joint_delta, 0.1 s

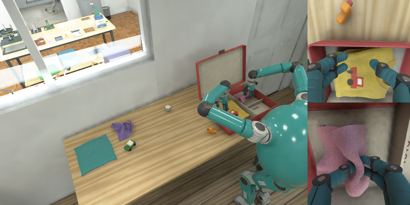R joints 116 73 -92 108 -82 75 60, 498 -219 61, 1 0 -100, -100 2 -1, 3, tips 0 -11 144, 12 9 146, -12 9 146. L joints 127 71 -85 117 -71 85 69, 437 153 161, 1 0 -100, 100 -7 1, 40, tips 0 29 145, 12 -28 147, -12 -28 146. Torso joints 395. Base. Camera -371 1093 1334, 67 -32 -67, -50 -86 -9

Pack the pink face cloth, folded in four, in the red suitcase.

R491509497532486490524497t500527483i500478488m500478489 L500500500500500500500501t500501500i500500500m500500500 B500500500
